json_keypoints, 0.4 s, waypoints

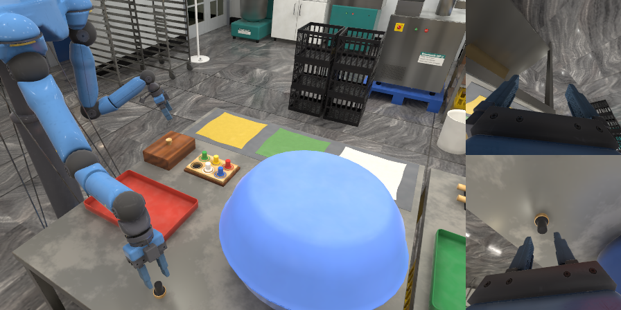R 541 -696 80, 23 -25 -94, 72 70 0, 42. L 387 331 34, 37 6 -93, -17 98 0, 94. Base. Camera 749 -1204 846, -1 82 -58, 100 1 1
{"right": {"points": [513.2, -666.9, 192.4, 519.1, -718.1, 79.7, 563.5, -674.8, 79.4]}, "left": {"points": [342.8, 322.8, 145.2, 377.2, 386.8, 34.0, 397.1, 274.5, 34.0]}, "base": [0.0, 0.0, 0.000]}

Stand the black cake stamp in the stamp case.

{"right": {"points": [513.9, -668.1, 147.9, 520.3, -718.3, 35.2, 562.9, -677.5, 34.9]}, "left": {"points": [342.8, 323.0, 145.2, 377.3, 386.9, 33.9, 397.1, 274.6, 34.0]}}
